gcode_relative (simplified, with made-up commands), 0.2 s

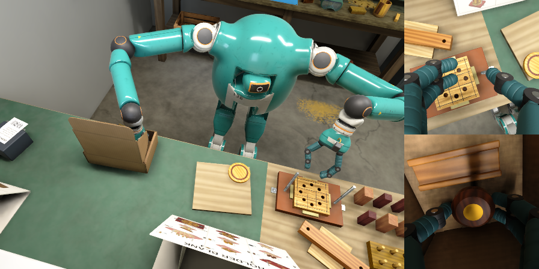R 463 -395 34, 0 -1 -100, -100 9 0, 48, tips 0 -32 145, 12 32 146, -12 34 147. L 480 258 224, 48 -18 -86, -35 -94 0, 36, tips 0 27 145, 12 -26 146, -12 -26 146. Base. Camera 1000 -60 962, -60 -9 -80, -24 97 7

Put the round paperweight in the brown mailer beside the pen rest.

T1 G91 G1 X1.0 Y0.2 Z-9.9 A0.0 B0.0 C0.0 S33.6
